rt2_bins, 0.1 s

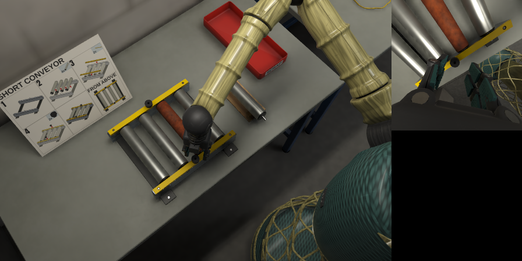R 624 -40 167, 1 1 -100, -99 -13 -1, 50. Base. Camera 457 398 1371, 15 -38 -91, -94 -35 -1

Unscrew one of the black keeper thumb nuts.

0 128 129 122 128 128 128 154 128 128 128
